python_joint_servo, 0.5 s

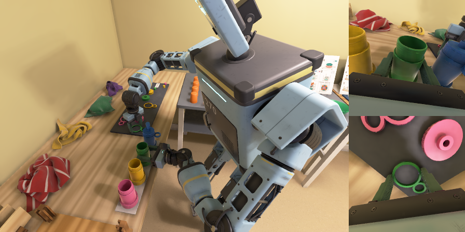R joints 84 65 -92 110 72 -71 -74, 407 -343 26, 0 1 -100, -85 -53 0, 63. L joints 56 19 -95 107 -44 -55 -92, 406 -98 72, 78 -60 -17, -61 -80 -1, 57. Torso joints 470. Base. Camera 445 464 718, -26 -75 -61, -95 32 1
right.servo_j([1.472, 1.128, -1.610, 1.914, 1.259, -1.247, -1.287])
right.gripper.move(0.063)
left.servo_j([0.980, 0.329, -1.652, 1.869, -0.772, -0.961, -1.611])
left.gripper.move(0.057)
torso.move(0.470)
base.move(0.000, 0.000, 0.000)

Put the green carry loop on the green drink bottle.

right.servo_j([1.548, 1.163, -1.549, 1.990, 1.334, -1.362, -1.279])
right.gripper.move(0.057)
left.gripper.move(0.047)
